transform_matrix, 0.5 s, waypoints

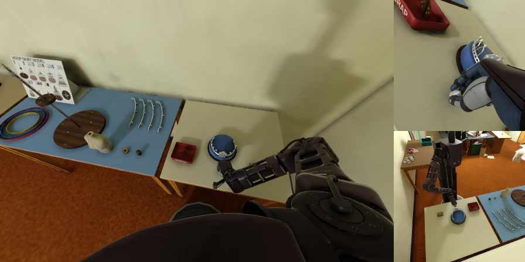R 320 -177 30, 0 0 -100, 100 -3 0, 7, tips 13 28 104, 20 47 106, 5 49 105, -8 34 52, -17 33 47. Base. Head -10 56. Camera 121 -15 754, 55 -9 -83, -17 -99 0
matrix: 0.028 1.000 0.003 0.320 1.000 -0.028 0.001 -0.177 0.001 0.003 -1.000 0.030; gripper: 0.007; thumb: 0.013 0.028 0.104; index: 0.020 0.047 0.106; middle: 0.005 0.049 0.105; ring: -0.008 0.034 0.052; little: -0.017 0.033 0.047
base: 0.000 0.000 0.000
head: -0.173 0.976

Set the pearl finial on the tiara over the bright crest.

matrix: -0.284 0.959 0.003 0.334 0.959 0.284 0.003 -0.182 0.002 0.004 -1.000 0.124; gripper: 0.000; thumb: 0.014 0.041 0.100; index: 0.019 0.040 0.103; middle: 0.005 0.044 0.102; ring: -0.008 0.034 0.049; little: -0.017 0.033 0.044
head: -0.173 0.975
